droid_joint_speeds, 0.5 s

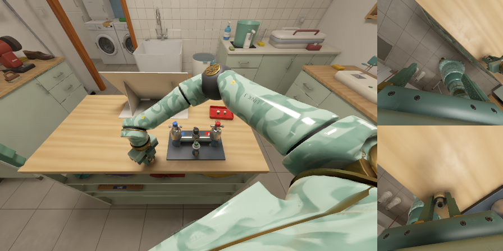R joints 95 5 -119 86 -109 72 -153, 441 2 18, 0 0 -100, 56 -83 -1, 29. L joints 102 63 -76 114 150 -134 103, 413 303 281, 0 0 -100, 0 -100 0, 110. Torso joints 354. Base. Head -27 48. Camera 130 -35 539, 59 -30 -75, -45 -89 0

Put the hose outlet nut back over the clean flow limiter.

[0.18, 0.08, 0.06, 0.18, 0.07, 0.10, 0.00, 1.00, 0.00, 0.00, 0.00, 0.00, 0.00, 0.00, 0.00, 0.00, 0.000, 0.000, 0.000, 0.000, 0.00, 0.00]
